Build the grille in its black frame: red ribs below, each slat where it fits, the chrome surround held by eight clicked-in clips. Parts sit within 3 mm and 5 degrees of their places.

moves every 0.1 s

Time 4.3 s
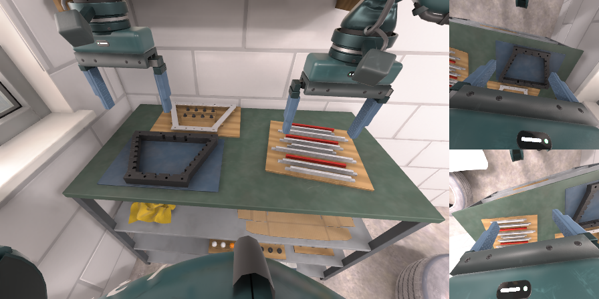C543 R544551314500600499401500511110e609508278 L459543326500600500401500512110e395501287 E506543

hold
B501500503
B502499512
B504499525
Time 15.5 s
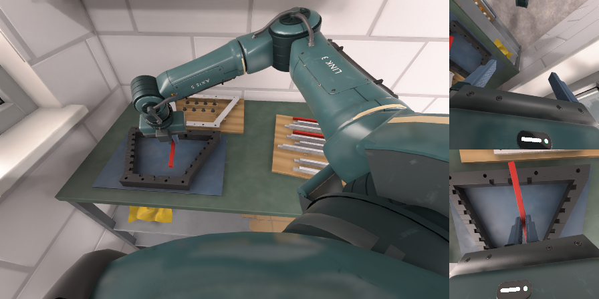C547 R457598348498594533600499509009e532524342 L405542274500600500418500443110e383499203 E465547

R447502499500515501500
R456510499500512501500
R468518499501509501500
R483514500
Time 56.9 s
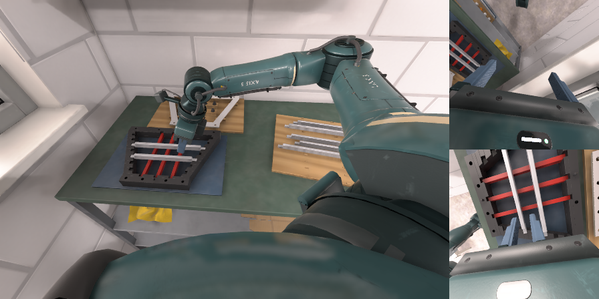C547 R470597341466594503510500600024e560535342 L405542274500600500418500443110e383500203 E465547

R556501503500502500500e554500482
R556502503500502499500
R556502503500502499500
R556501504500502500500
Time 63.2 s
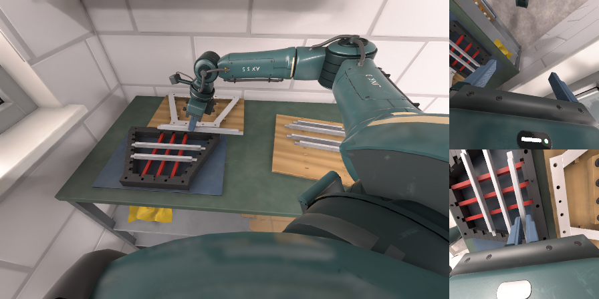C547 R469596364467594502511501599009e562535342 L405541274500600500418500443110e383499203 E465547

R445500506501498500500
R447502506501498500500
R457511505500498500500
R469518503
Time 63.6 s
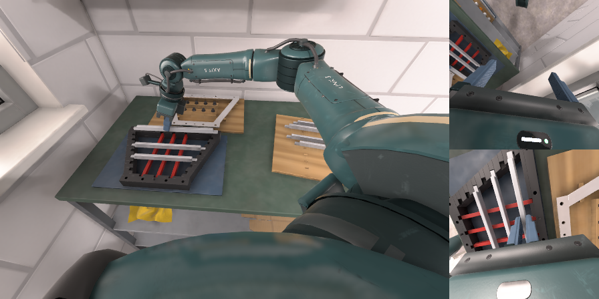C547 R450598366468595502508501600009e539537344 L405541274500600500418500443110e383499203 E465547

R484514502
R495505501501500501500
R500500501
hold
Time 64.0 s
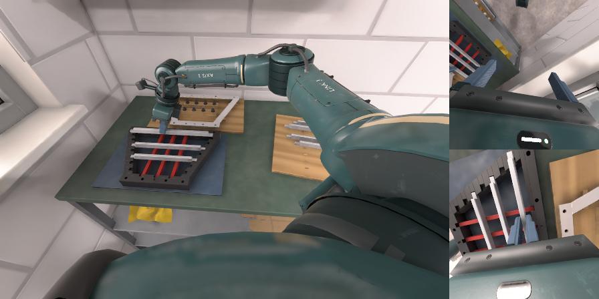C547 R445602366467594502508500600009e535539344 L405541274500600500418500443110e383499203 E465547

hold
hold
R500505501
R499510501
R499513500
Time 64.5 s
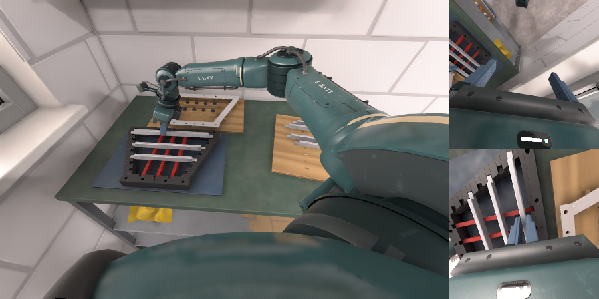C547 R445604366467594502508500600009e534540344 L405541274500600500418500443110e383499203 E465547

R500512500
R501508500
hold
R500501500
hold
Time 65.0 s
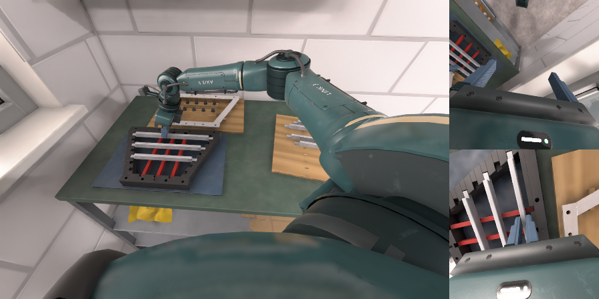C547 R445607366467594502508500600009e534541344 L405541274500600500418500443110e383499203 E465547

R500501500499499500510
R500501500499500500507
R500501500500500500500
hold
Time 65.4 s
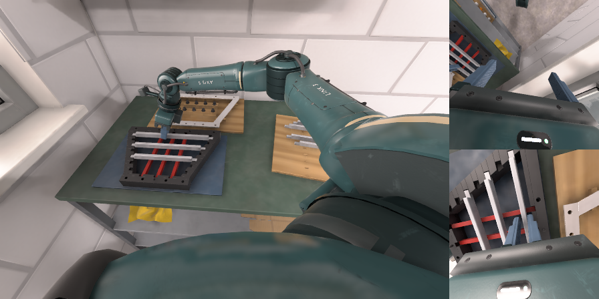C547 R445607366467594501507501600015e534542344 L405541274500600500418500443110e383499203 E465547

hold
hold
R503484502
R510469501500501500509
R528470498
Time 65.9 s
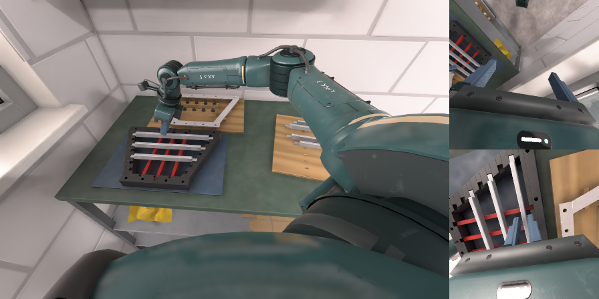C547 R447601366466594502508501600017e537538344 L405542274500600500418500443110e383499203 E465547

R545484496500501500500e547487501 Le500499500
R555495496500502500500
R557500495500502500500
R557502494500502500500
